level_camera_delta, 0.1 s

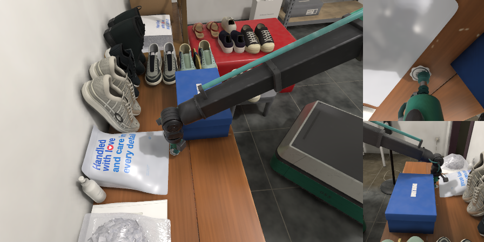R -63 683 424, 0 100 0, 61 0 79, 0. Camera 1101, -5 76 65, 100 6 0

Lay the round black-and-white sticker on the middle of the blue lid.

R501483498
